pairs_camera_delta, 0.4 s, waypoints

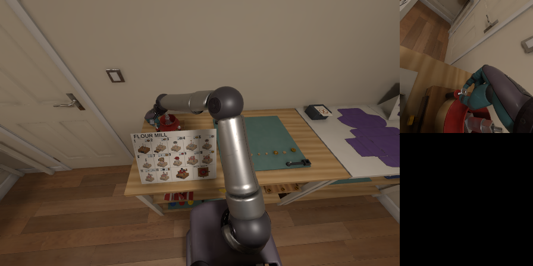R -269 -46 813, 4 54 84, -95 -23 20, 6, tips 15 32 125, 15 62 126, 6 45 65, -10 42 57, -22 41 52. Base. Camera 758, 0 -65 -76

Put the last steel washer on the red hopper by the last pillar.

position x=+2 y=+0 z=-1 rotation rx=+0.0 ry=+0.0 rz=+0.1 grip=-6 thumb thumb_x=+1 thumb_y=+8 thumb_z=-2 index index_x=+1 index_y=-8 index_z=-2 middle middle_x=+0 middle_y=+0 middle_z=+0 ring ring_x=+0 ring_y=+0 ring_z=+0 little little_x=+1 little_y=-1 little_z=+1 | base forward=+0 left=+0 turn_left=+0.0
